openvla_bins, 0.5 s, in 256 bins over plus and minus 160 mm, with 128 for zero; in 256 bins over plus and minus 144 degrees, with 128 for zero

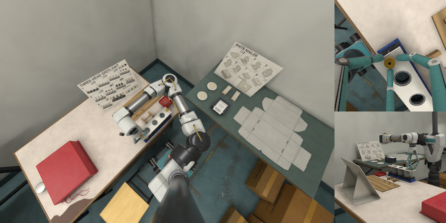R -200 182 850, 0 36 93, 28 -90 34, 32, tips 0 -22 199, 19 11 199, -19 11 200. Base. Camera 987, 0 -36 -93

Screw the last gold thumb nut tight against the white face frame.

128 128 128 128 109 78 46 128 128 128 128 128 128 128 128 128 128 128 128
